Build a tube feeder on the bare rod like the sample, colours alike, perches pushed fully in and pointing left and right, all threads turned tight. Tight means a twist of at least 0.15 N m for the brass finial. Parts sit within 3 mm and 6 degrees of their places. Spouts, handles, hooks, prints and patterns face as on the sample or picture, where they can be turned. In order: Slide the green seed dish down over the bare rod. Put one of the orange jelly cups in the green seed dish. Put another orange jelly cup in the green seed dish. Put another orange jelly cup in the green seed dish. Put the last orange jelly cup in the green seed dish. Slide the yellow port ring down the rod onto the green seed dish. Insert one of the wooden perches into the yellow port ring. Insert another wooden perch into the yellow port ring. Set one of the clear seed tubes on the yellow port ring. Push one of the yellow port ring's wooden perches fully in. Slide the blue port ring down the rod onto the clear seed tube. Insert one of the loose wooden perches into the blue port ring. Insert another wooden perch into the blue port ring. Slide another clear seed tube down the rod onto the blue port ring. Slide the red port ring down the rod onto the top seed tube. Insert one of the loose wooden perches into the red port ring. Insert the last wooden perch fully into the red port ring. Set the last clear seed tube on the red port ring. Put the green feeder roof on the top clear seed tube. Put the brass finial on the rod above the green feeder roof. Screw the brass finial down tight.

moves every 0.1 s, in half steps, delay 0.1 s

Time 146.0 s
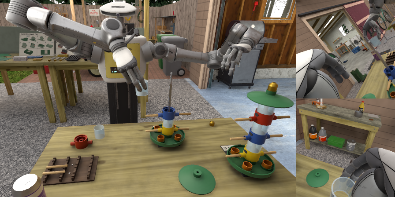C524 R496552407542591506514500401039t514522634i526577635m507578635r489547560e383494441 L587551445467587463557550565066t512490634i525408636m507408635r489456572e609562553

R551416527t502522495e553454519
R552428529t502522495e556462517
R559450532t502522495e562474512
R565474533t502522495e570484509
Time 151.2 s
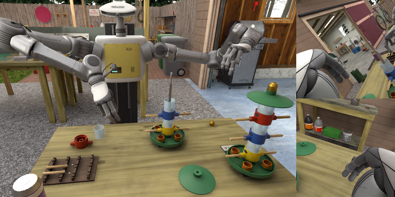C524 R461595412540591506515500401068t512509634i526593636m507593636r489543571e351520442 L587551445467586462557550565066t512490634i525408636m507408635r489456572e609563553

R398534487500500497500e416522552
R399534485
R399534485
R399534485
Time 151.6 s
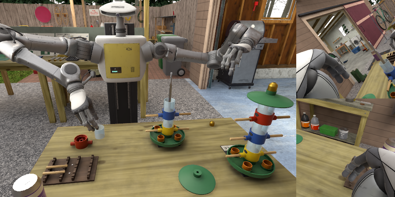C524 R440602409541591506515500401068t512509634i526593636m507593636r489543571e333524455 L587551445467586462557550565066t512490634i525408636m507408635r489456572e609563553

R409530489
R429522494500500497500
R455514495
R480506497500500500500
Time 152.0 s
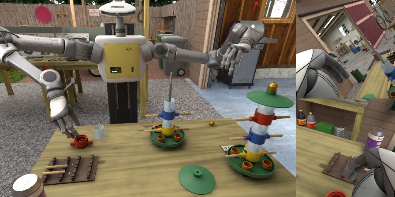C524 R422608407542590506515500401068t512509634i526593636m507593636r489543571e323527465 L587551445467587462557550565066t512490634i525408636m507408635r489456572e609563553

hold
hold
R500498503
R505506504e509500489
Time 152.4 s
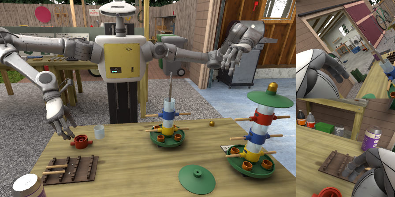C524 R421609406542591506515500401068t512509634i526593636m507593636r489543571e323527465 L587551445467587463557550565066t512490634i525408636m507408635r489456572e609563553

R516522506
R526534506
R526538506
R518536505
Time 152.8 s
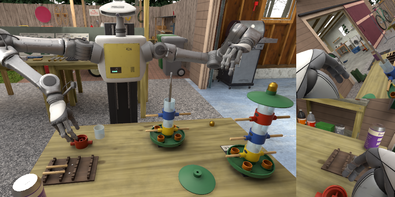C524 R425614407542591507515500401068t512509634i526593636m507593636r489543571e327531460 L587551445467587463557550565066t512490634i525408636m507408635r489456572e609563553

R510532503
R501526502t500503500i500498500m500497500
R500518503t501504500i500496500m500495500
R498508501t501504500i500496500m500495500
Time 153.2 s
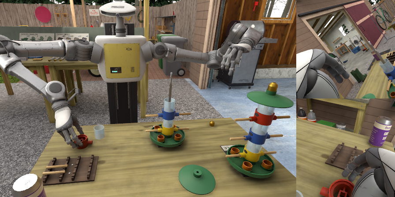C524 R427621407542591507515500401065t512510634i526592636m507591636r489543571e328537457 L587551445467587463557550565066t512490634i525408636m507408635r489456572e609563553

R498502501t501504500i500496500m500495500
Rt501504500i500495500m500495500
Rt501504500i500495500m500494500
Rt501504500i500495500m500494500
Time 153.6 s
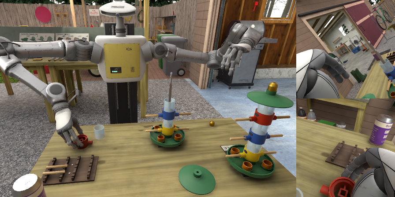C524 R427622407542591506515500401052t513516634i525585636m507583636r489543571e328537457 L587551445467587463557550565066t512490634i525408636m507408635r489456572e609563553

Rt501504500i500494500m500494500
Rt500499500i500494500m500500499
R504488502i500498500
R515462504t501510499i500497499m500494499r500500499
